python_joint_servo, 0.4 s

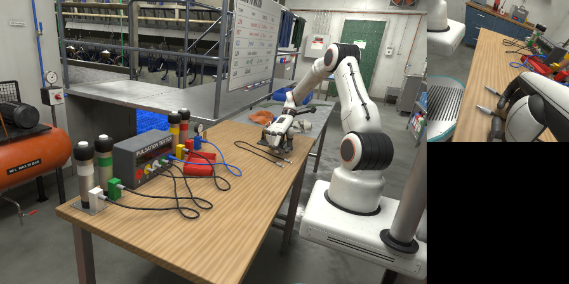R joints 57 38 89 -9 102 -160, 364 -348 24, -22 9 -97, 38 92 0, 9, tips 24 45 154, 25 89 156, 9 62 105, -14 57 94, -31 55 85. Torso joints 503. Base. Camera 132 935 531, 40 -85 -35, -89 -45 8
arm.servo_j([0.992, 0.671, 1.562, -0.154, 1.786, -2.799])
arm.gripper.move(0.009)
arm.move_thumb(0.024, 0.045, 0.154)
arm.move_index(0.025, 0.089, 0.156)
arm.move_middle(0.009, 0.062, 0.105)
arm.move_ring(-0.014, 0.057, 0.094)
arm.move_little(-0.031, 0.055, 0.085)
torso.move(0.503)
base.move(0.000, 0.000, 0.000)

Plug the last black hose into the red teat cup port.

arm.servo_j([1.017, 0.649, 1.660, -0.084, 1.681, -2.756])
arm.move_index(0.025, 0.089, 0.157)
arm.move_ring(-0.014, 0.057, 0.093)
arm.move_little(-0.030, 0.055, 0.084)
